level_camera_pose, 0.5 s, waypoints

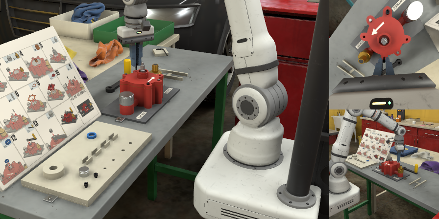R -88 457 1290, 0 100 0, -87 0 -50, 8. Camera 558, 1 44 90, 100 -1 0
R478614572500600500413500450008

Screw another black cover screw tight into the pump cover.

R478616572500600500413500450000
